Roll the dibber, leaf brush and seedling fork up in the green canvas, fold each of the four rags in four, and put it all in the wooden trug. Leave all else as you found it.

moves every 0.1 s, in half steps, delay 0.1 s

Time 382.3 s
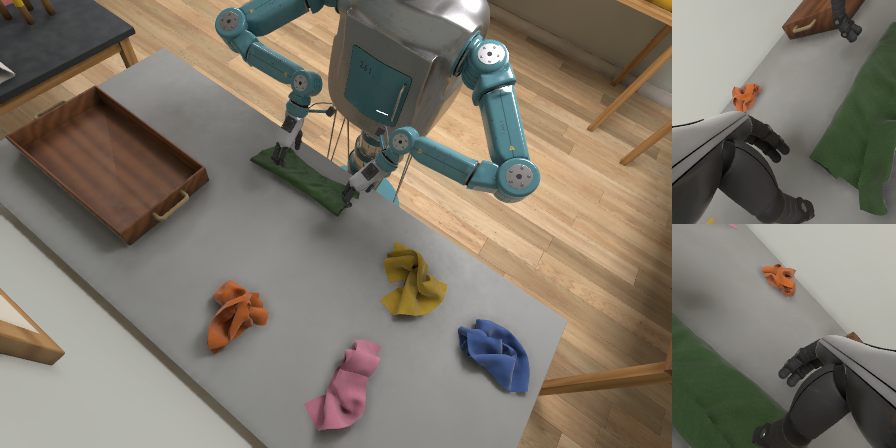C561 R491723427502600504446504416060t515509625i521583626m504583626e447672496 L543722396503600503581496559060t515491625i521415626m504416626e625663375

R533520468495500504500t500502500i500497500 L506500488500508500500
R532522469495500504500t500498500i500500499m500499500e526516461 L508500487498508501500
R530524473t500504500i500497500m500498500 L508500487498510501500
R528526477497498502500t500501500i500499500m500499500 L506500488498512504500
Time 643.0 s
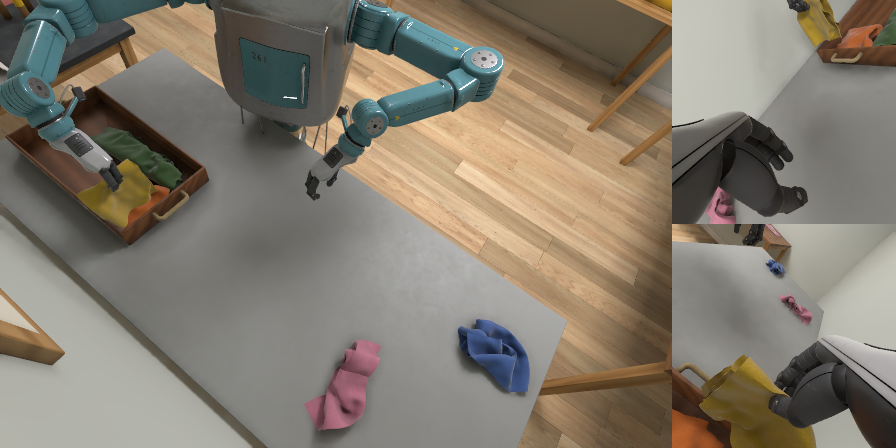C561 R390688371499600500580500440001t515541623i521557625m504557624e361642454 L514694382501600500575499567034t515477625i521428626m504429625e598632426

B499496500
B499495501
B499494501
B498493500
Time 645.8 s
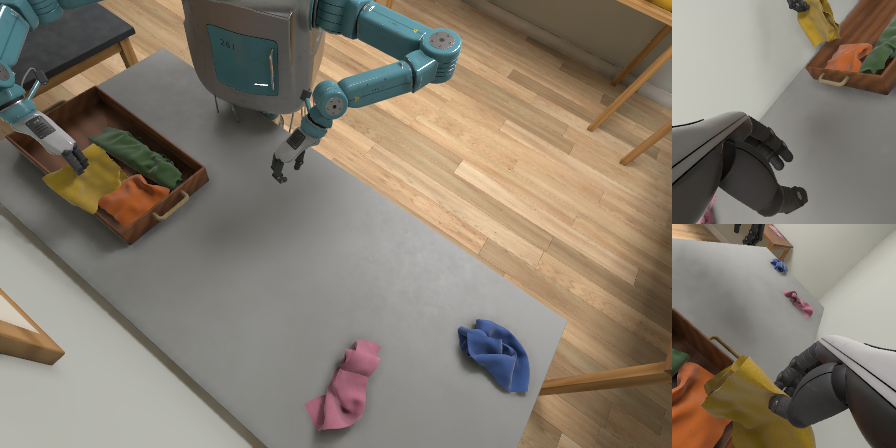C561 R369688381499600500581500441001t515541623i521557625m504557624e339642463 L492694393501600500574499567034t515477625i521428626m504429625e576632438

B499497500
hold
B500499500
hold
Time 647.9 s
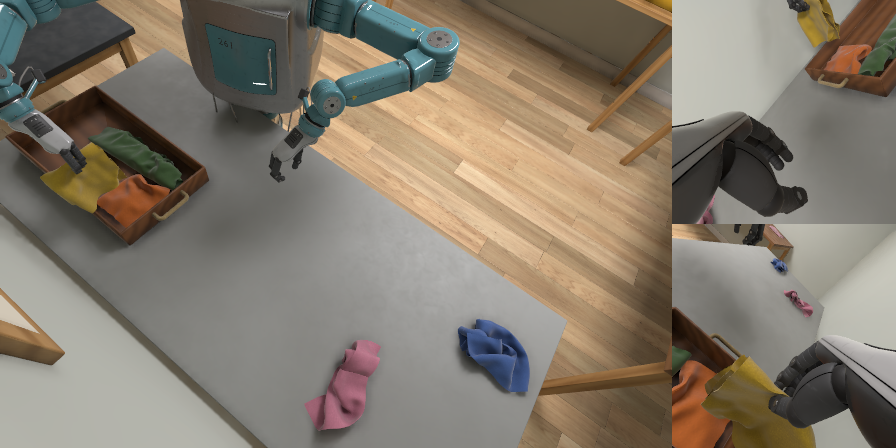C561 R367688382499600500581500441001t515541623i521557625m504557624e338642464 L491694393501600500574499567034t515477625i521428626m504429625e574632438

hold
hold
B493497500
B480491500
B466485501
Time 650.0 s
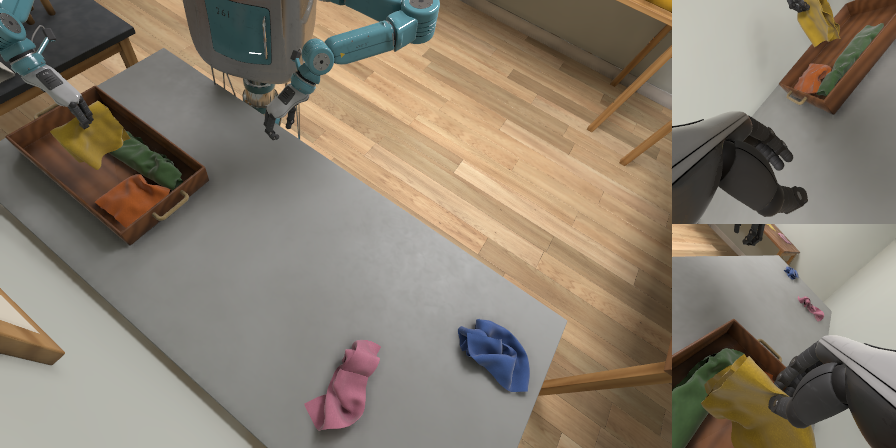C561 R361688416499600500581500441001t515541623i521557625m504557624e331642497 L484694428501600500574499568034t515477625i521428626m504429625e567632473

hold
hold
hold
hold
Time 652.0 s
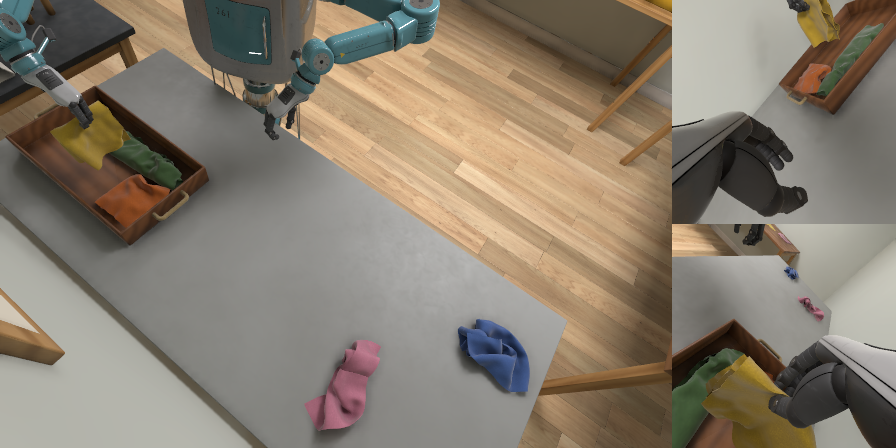C561 R361688415499600500581500441001t515541623i521557625m504557624e331642498 L484694428501600500574499568034t515477625i521428626m504429625e567632473

R497534469498500497500
R494538468498500497500
R492542469497500495500
R492546472497500495500
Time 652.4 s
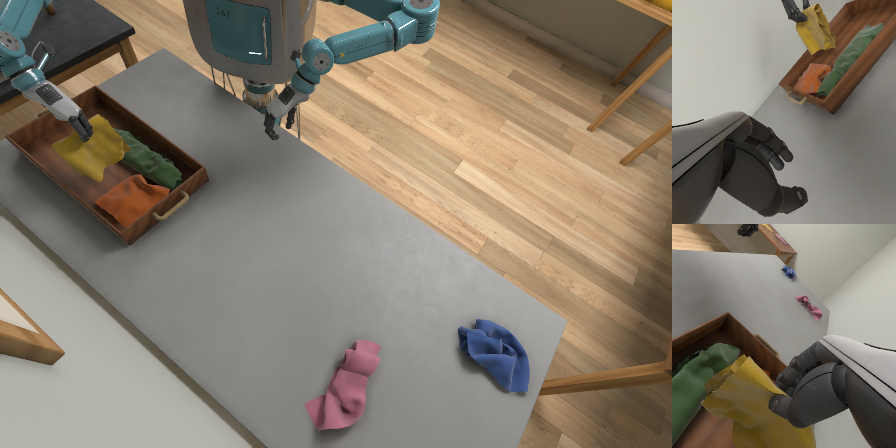C561 R360695409502600499581497442001t515541622i521557625m504557624e335646493 L484694428501600500574499568034t515477625i521428626m504429625e567632473

R489556476498500497500
R488562481498500497500
R486566490
R484564501497500499500
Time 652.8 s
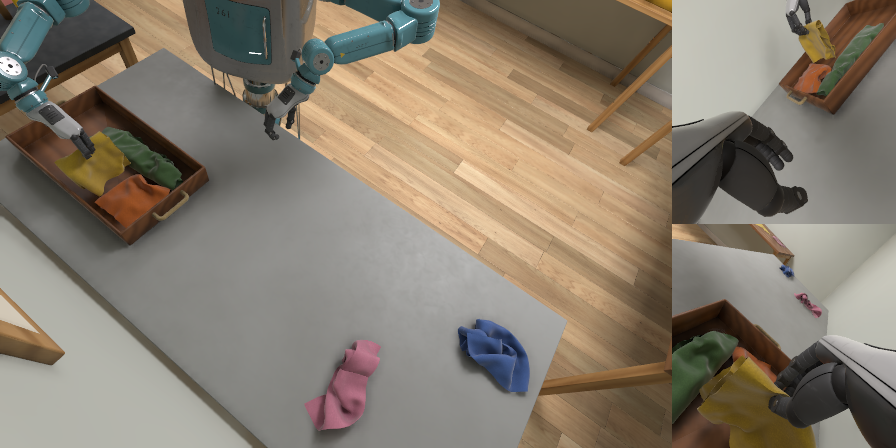C561 R358707404506600497581494442001t515541622i521557625m504557624e342652487 L484694428501600500574499568034t515477625i521428626m504429625e567632473

R475556513
R463544524500500500500
R459532529502500499500
R459524529503500498500
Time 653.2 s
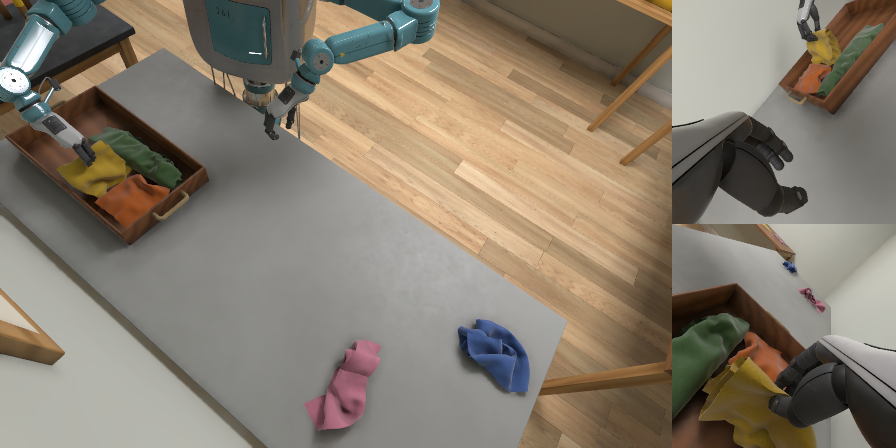C561 R352718407506600497581493442001t515541622i521557625m504557624e343658488 L484694428501600500574499568034t515477625i521428626m504429625e567632473

R461520528
R461516528503500498500
R462514529
R462512526503500498500
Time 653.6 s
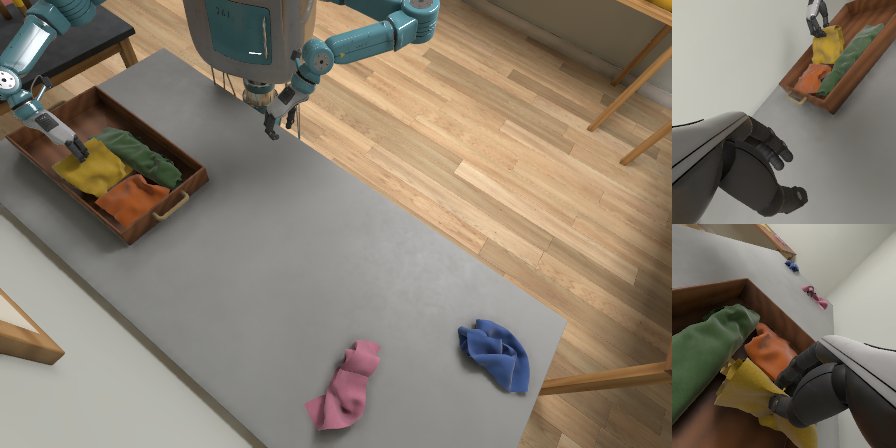C561 R344722413508600499581493442001t515541622i521557625m504557624e341660490 L484694428501600500574499568034t515477625i521428626m504429625e567632473

R462510526
R466508524503500498500
R466506524
R471502521
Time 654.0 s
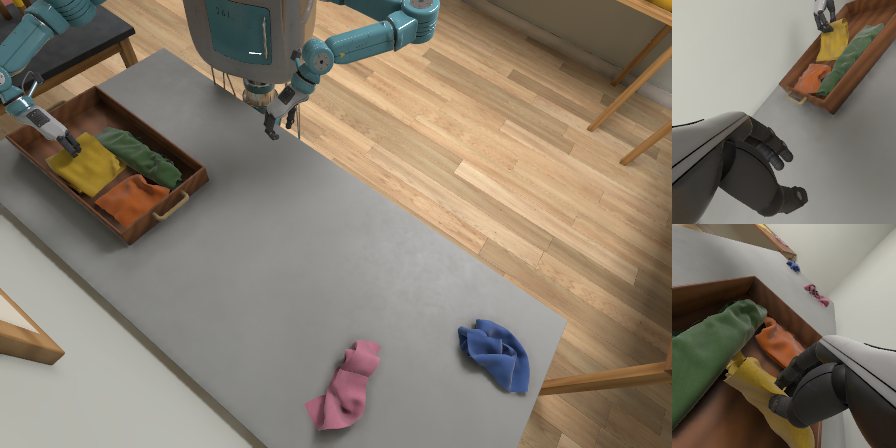C561 R336724419509600501581493442001t515541622i521557625m504557624e341661491 L484694428501600500574499568034t515477625i521428626m504429625e567632473

R472500520503500501500
R476500518
R488500510502500499500
hold
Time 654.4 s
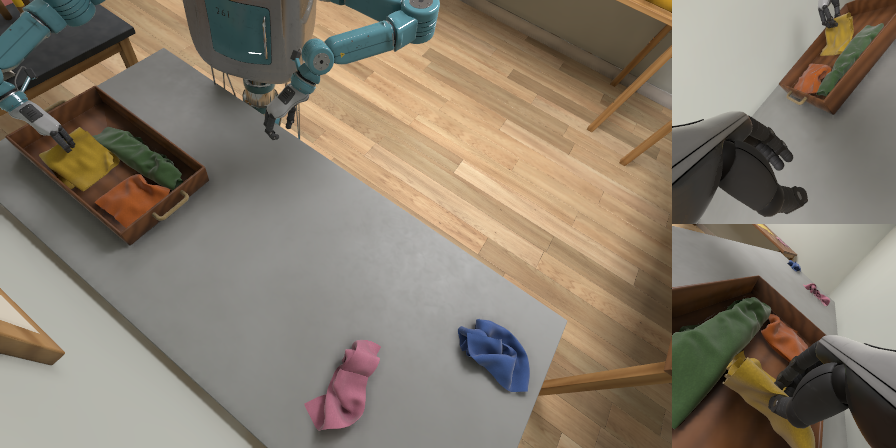C561 R331724423509600502581493442001t515541622i521557625m504557624e341661491 L484694428501600500574499568034t515477625i521428626m504429625e567632473

R500500500
hold
hold
hold
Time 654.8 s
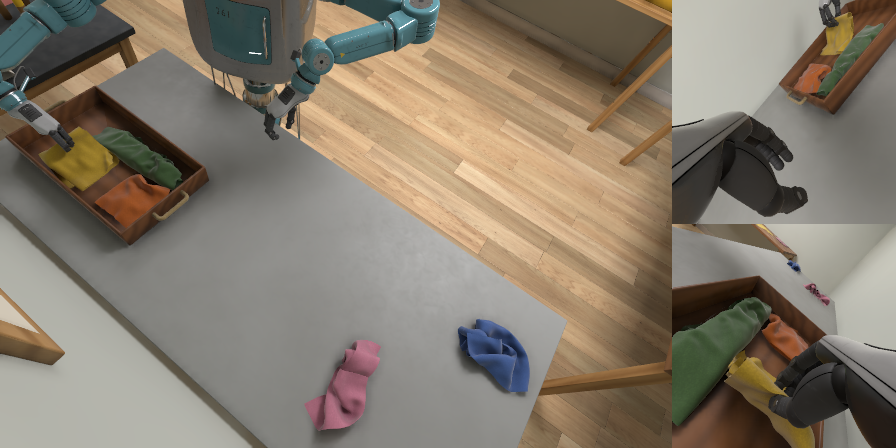C561 R330724423510600502581493441001t515541622i521557625m504557624e341661490 L484694428501600500574499568034t515477625i521428626m504429625e567632473

hold
R497502499
R494504502497502502500
R492506505493502504500
R491506513492502505500e447502558
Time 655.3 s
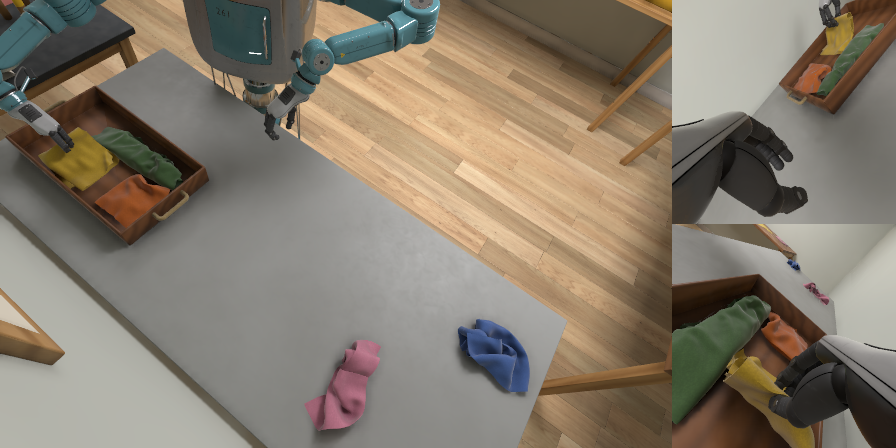C561 R330724423508600500580494441001t515541622i521557625m504557624e341661491 L484694428501600500574499568034t515477625i521428626m504429625e567632473

R495504510490502504500e459498547
R496504509492502503500
R494506509492502503500
R491508508492502505500
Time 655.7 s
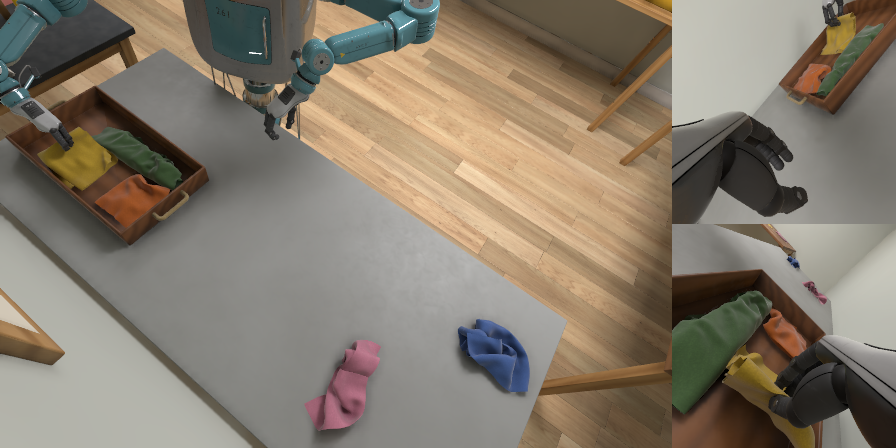C561 R328725425505600494580492440001t515541622i521557625m504557624e332661500 L484694428501600500574499568034t515477625i521428626m504429625e567632473

R491508508492502505500
R493506507492502503500
R493506507
R493506507496500500500
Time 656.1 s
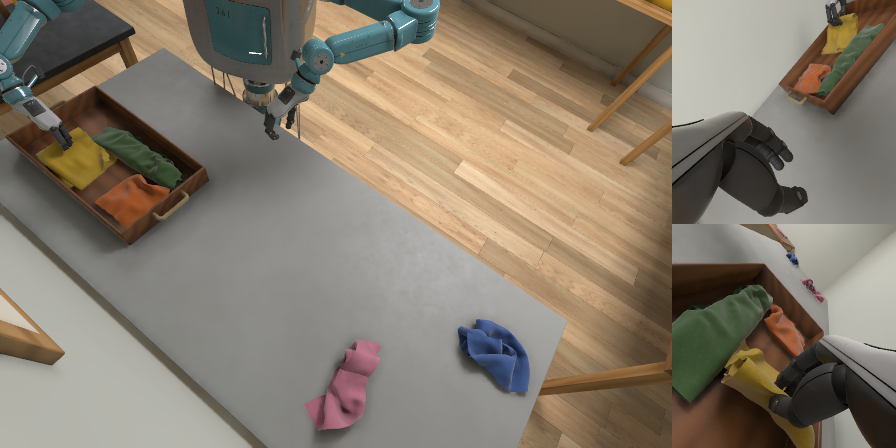C561 R327727426503599489579491440001t515541622i521557625m504557624e328662506 L484694428501600500574499568034t515477625i521428626m504429625e567632473

R492506505496500500500
R493508507496500500500
R493508507496500500500
R493508507
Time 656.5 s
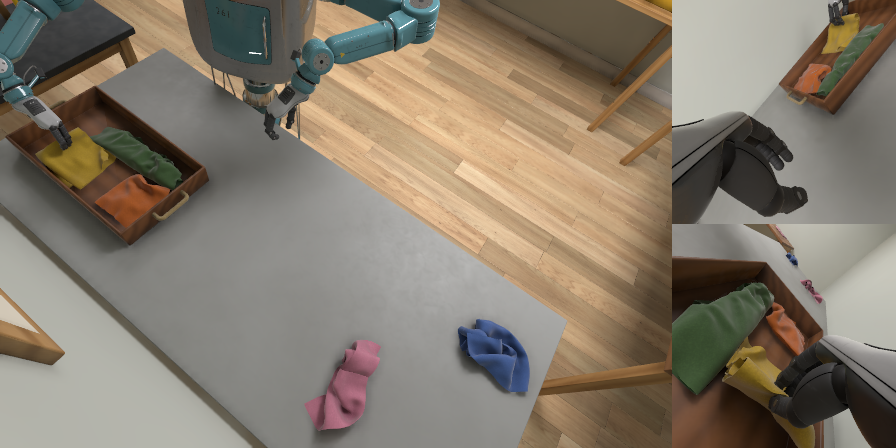C561 R325728427502599486579490440001t515541622i521557625m504557624e327663508 L484694428501600500574499568034t515477625i521428626m504429625e567632473

R492508505496500498500
R492508505496500498500
R493508507
R493508507497500499500
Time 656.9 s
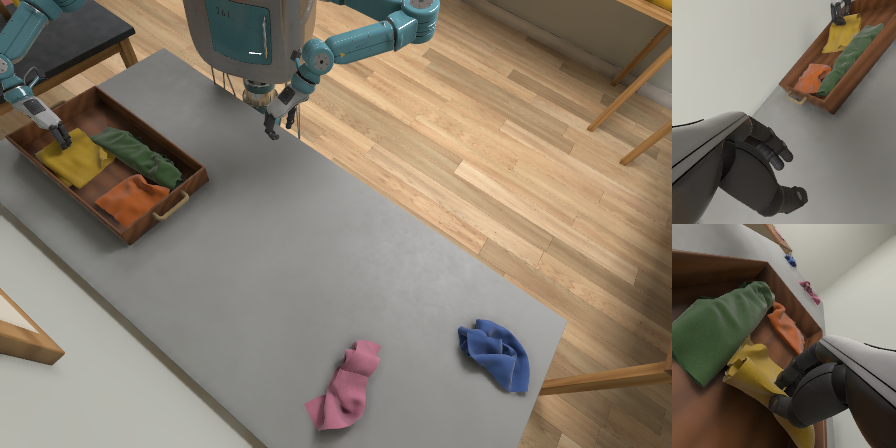C561 R323730428503599483579487440001t515541622i521557625m504557624e327664510 L484694428501600500574499568034t515477625i521428626m504429625e567632473

R492508505496500500500
R492508505
R493508504497498499500
R494508506
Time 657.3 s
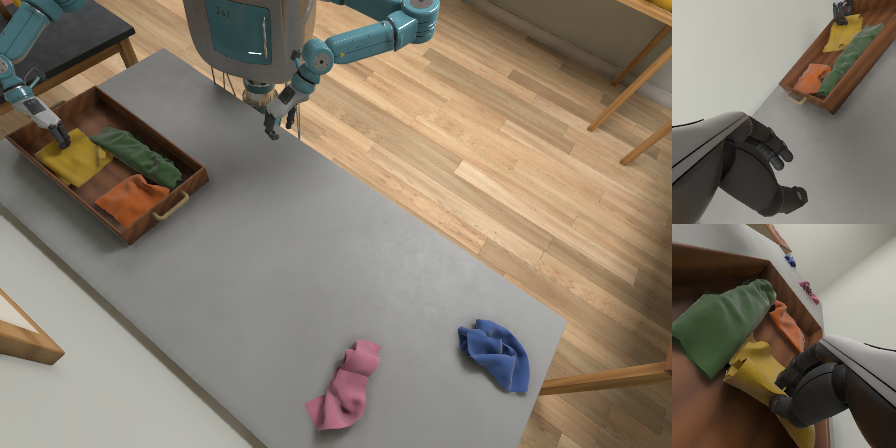C561 R322732430503598481579486441001t515541622i521557625m504557624e327665511 L484694428501600500574499568034t515477625i521428626m504429625e567632473

R494508506497500499500
R492508505497500499500
R492508505
R492508505499500498500
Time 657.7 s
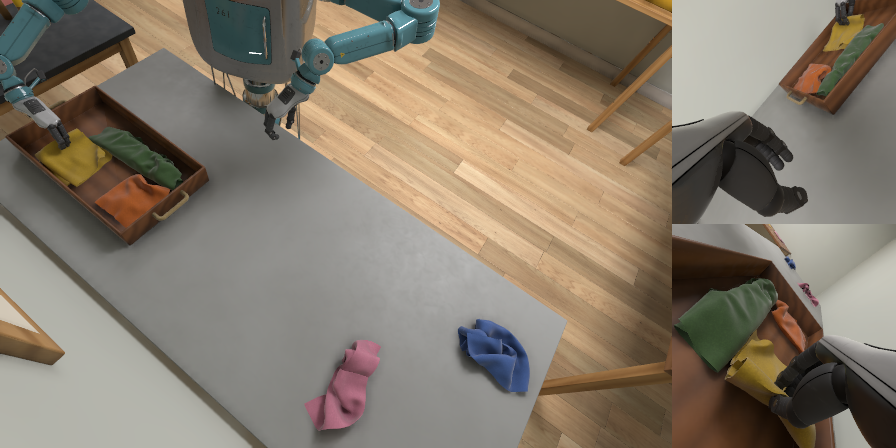C561 R320733431504598479580484442001t515541622i521557625m504557624e327666511 L484694428501600500574499568034t515477625i521428626m504429625e567632473

R493508507498500497500
R493508507
R494508506497500499500
R493508504497500499500
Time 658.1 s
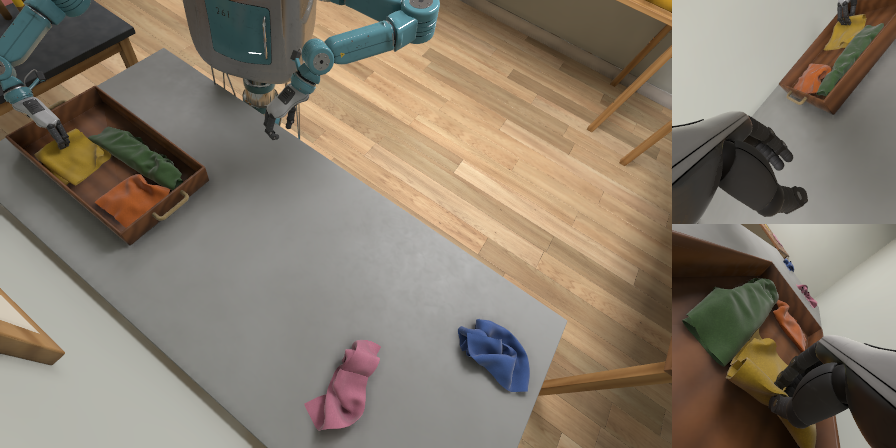C561 R319735432506597478579482442001t515541622i521557625m504557624e328668510 L484694428501600500574499568034t515477625i521428626m504429625e567632473

R492508505
R493508504497500499500
R492508505497500499500
R492508505
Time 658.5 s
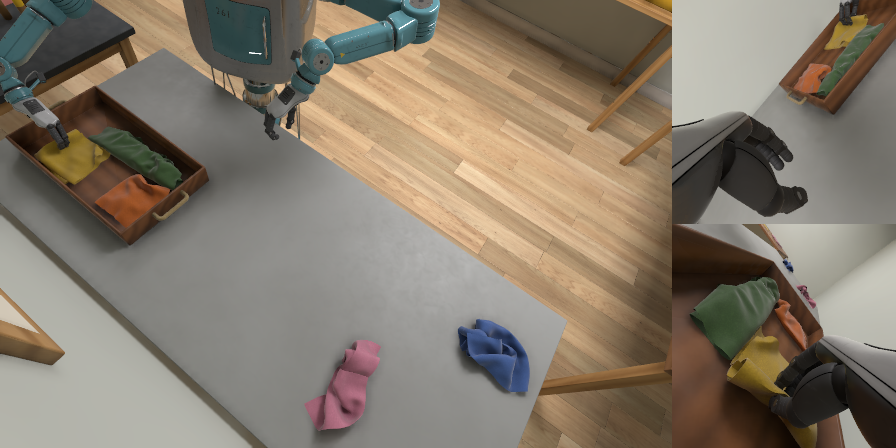C561 R317737433506597476579481442001t515541622i521557625m504557624e329669510 L484694428501600500574499568034t515477625i521428626m504429625e567632473

R493508504499500498500
hold
R498502501
hold
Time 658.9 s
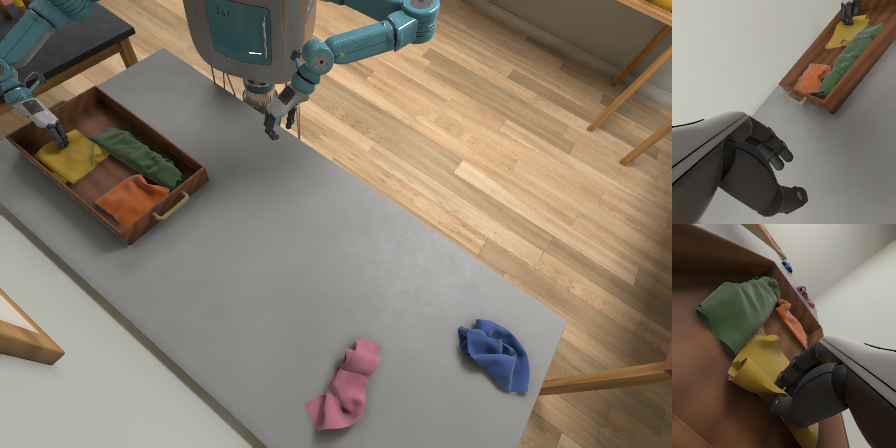C561 R316738434507597476579480442001t515541622i521557625m504557624e330670509 L484694428501600500574499568034t515477625i521428626m504429625e567632473

hold
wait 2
R499500503t501507498i499494498m500498500
Rt500497500i500502500m500505501
R498500504t500485502i500511501m500511501
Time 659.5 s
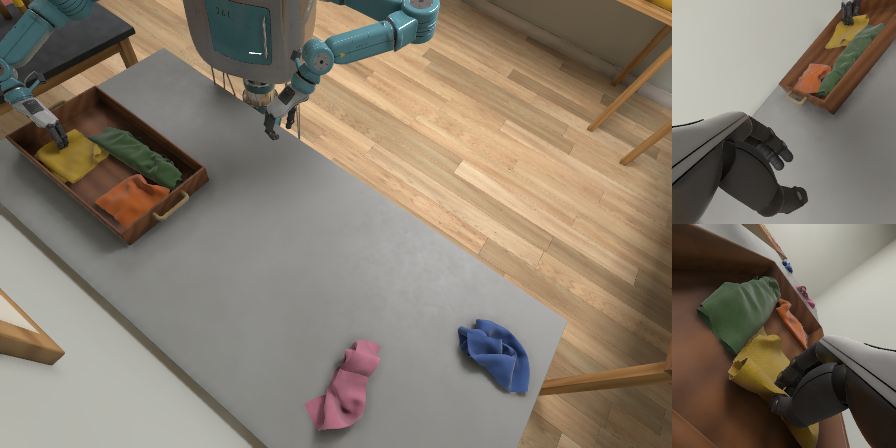C561 R316738434507597476579480442002t515541623i521557625m504558624e330670509 L484694428501600500574499568034t515477625i521428626m504429625e567632473

R495500503499498498500t500482502i500514501m500513501
R495500503t500484502i500513501
R497498502i500506500
R496498505t500497500
